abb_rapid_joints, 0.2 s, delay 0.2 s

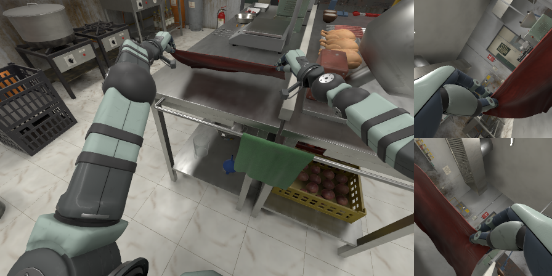R joints 109 7 60 51 -5 2 -58, 749 66 1025, 61 47 -64, 50 40 77, 0, tips 16 39 105, 19 48 107, 4 33 102, -10 39 103. L joints 119 10 -51 52 -27 25 27, 747 484 1018, 73 13 -67, -66 -11 -74, 0, tips 17 -34 105, 18 -44 106, 3 -35 103, -10 -38 102. Torso joints 564. Camera 120 36 1298, 62 29 -73, 43 -90 0
T_ROB_R: MoveAbsJ [109.2,7.0,60.0,50.9,-5.0,1.7,-58.4], vmax, fine, tool0;
T_ROB_R: g_MoveTo 0.0;
T_ROB_R: Set_thumb [16.4,39.0,104.9];
T_ROB_R: Set_index [19.3,47.7,107.0];
T_ROB_R: Set_middle [3.8,33.4,102.5];
T_ROB_R: Set_ring [-10.3,38.7,102.6];
T_ROB_L: MoveAbsJ [118.9,10.3,-50.9,51.9,-27.3,25.5,27.4], vmax, fine, tool0;
T_ROB_L: g_MoveTo 0.0;
T_ROB_L: Set_thumb [16.7,-34.2,105.1];
T_ROB_L: Set_index [18.4,-44.2,106.1];
T_ROB_L: Set_middle [3.4,-34.9,102.8];
T_ROB_L: Set_ring [-10.1,-38.3,102.4];
Set_torso [564.1];

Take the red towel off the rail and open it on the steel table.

T_ROB_R: MoveAbsJ [102.2,15.2,53.2,75.8,-19.1,22.3,-68.5], vmax, fine, tool0;
T_ROB_R: Set_thumb [15.0,60.2,95.2];
T_ROB_R: Set_index [16.5,27.8,99.3];
T_ROB_R: Set_middle [4.2,32.1,101.5];
T_ROB_L: MoveAbsJ [113.4,7.2,-49.1,76.2,-29.0,50.1,18.6], vmax, fine, tool0;
T_ROB_L: Set_thumb [15.2,-55.8,95.5];
T_ROB_L: Set_index [16.0,-27.0,98.1];
T_ROB_L: Set_middle [3.7,-34.9,102.5];
T_ROB_L: Set_ring [-10.1,-39.0,102.3];
